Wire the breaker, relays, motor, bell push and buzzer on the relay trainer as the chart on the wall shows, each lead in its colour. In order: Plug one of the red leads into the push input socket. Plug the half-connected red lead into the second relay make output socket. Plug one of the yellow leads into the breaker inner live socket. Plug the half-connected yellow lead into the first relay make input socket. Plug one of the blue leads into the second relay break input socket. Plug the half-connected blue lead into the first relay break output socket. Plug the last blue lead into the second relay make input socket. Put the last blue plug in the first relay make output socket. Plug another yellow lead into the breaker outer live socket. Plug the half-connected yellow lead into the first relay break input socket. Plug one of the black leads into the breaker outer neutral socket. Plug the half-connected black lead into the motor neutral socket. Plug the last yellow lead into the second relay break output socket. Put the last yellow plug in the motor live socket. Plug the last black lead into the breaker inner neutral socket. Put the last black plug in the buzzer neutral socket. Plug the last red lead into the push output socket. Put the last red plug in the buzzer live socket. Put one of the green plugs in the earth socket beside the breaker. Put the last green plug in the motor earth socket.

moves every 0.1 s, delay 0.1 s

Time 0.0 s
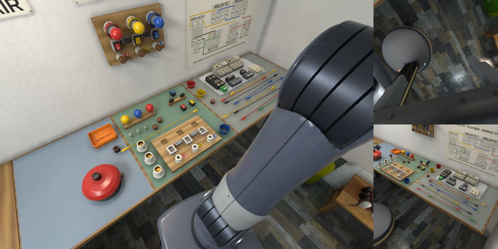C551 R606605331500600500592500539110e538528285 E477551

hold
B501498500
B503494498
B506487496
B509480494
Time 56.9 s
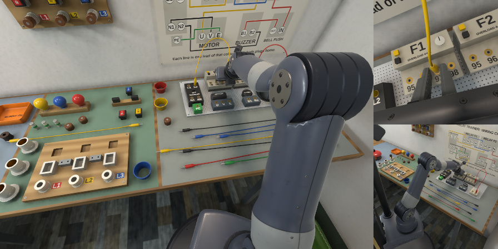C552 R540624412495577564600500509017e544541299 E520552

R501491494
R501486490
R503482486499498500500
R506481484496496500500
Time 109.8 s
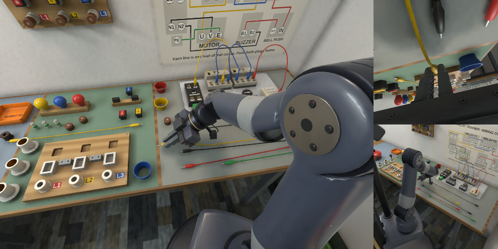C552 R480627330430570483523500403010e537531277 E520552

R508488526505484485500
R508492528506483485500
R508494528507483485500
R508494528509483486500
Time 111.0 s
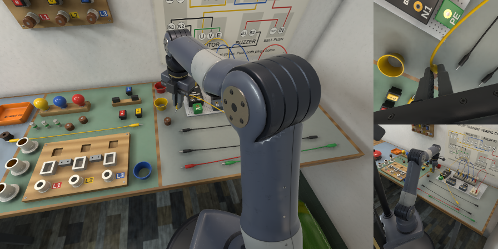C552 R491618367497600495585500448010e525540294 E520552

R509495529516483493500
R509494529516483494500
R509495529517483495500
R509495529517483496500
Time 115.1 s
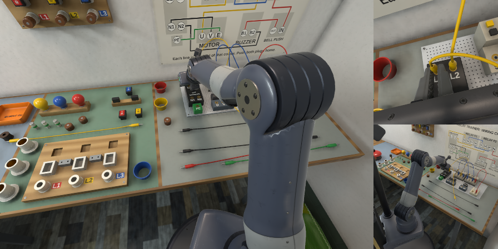C552 R501624405485577563597500523010e531541296 E520552

R501497499500500500507
hold
hold
hold
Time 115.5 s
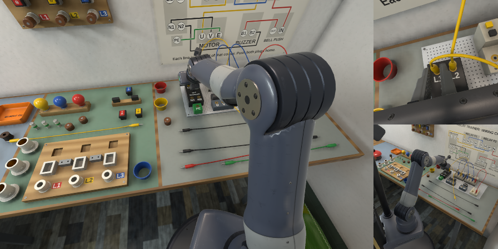C552 R501624405485577563597500523017e531541296 E520552

hold
R501499498
R501498497
R501494496
R502489493
R504484490499499500500
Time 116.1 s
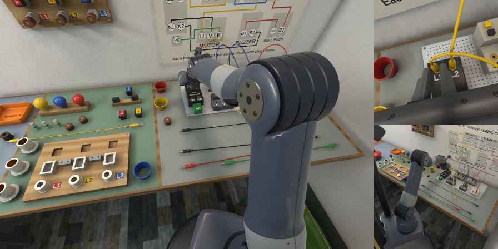C552 R501622404485577563597500523017e531540295 E520552

R506481486498499499500
R511482484495498498500
R516485482490496498500
R522489482485495496500
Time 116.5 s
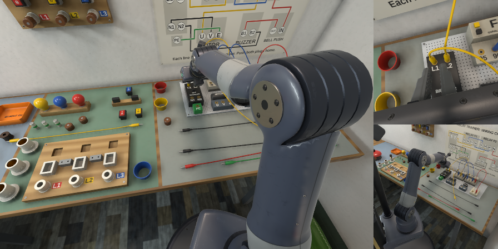C552 R504616399486579559597499524017e533536289 E520552

R527494481482493494500
R530498481480492494500
R531499480478492493500
R531499480478492491500
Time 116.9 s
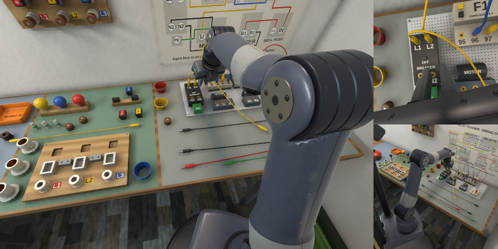C552 R516613390488594532593500535017e537536290 E520552

R531499481479492490500
R532499481479492490539
R532499481479492489500
R532499481480492488500
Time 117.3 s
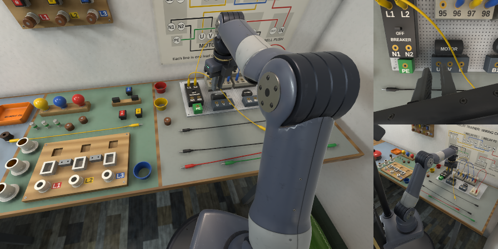C552 R530612382500600499588500547021e539541298 E520552

R531500481481492488500
R532499480481492487500
R534499479481491487500
R537499478482491487500
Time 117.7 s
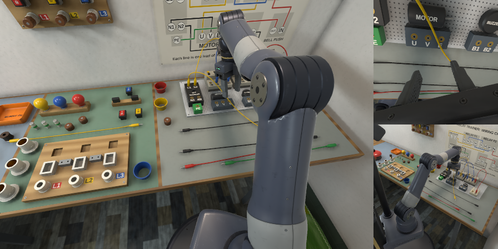C552 R542612375517595475583500556053e539547306 E520552

R538500478484490486500
R535501479486491488500
R528502482489492490500
R520503487493494493500
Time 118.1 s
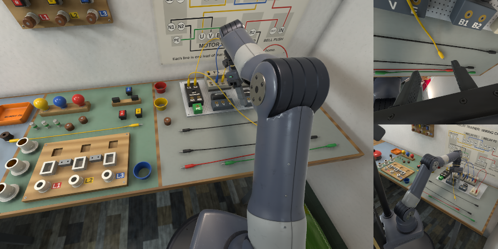C552 R557612366539582457574500567056e541549308 E520552

R511503493497497496500
R505502497499499498500
hold
hold
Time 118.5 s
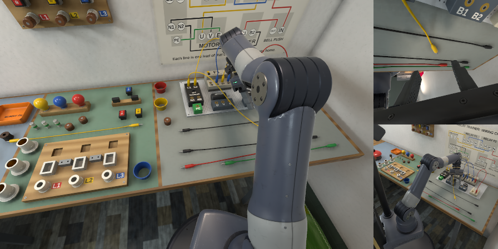C552 R563614362547575454570500571056e541548308 E520552

R501499499
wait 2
R502502497500499500460
R504505495499499499500
R507510492498499498500
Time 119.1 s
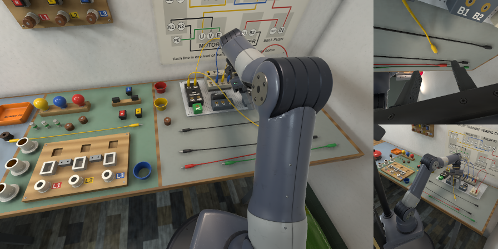C552 R563614362547575454570500572054e541548307 E520552

R510515489497498497500
R512518487497497496500
R513520487497497496500
R513520487497497496500
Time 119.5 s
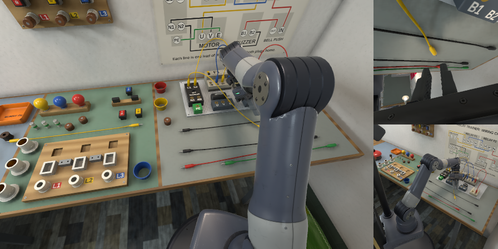C552 R568621357553570452567500574016e541548307 E520552

R513519487497497496500
R511518488497498497500
R509517490498499498500
R507514493499499499500
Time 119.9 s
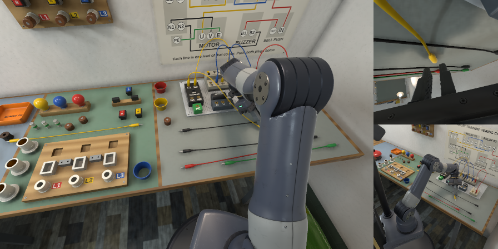C552 R573630352558565451564500577016e542549308 E520552

R505511495
R503508497
R502505498
R501502499
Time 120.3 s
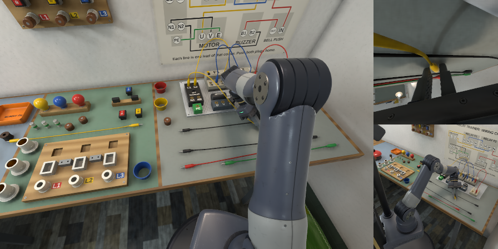C552 R575635351559564451564500577016e543550309 E520552

hold
R500500499500500500484
hold
hold
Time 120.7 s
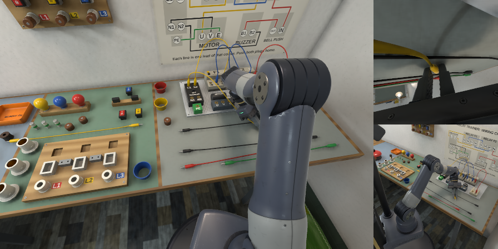C552 R575635351559564451564500577014e543550310 E520552

hold
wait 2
R500496500
R500491500
R499482501502501502500
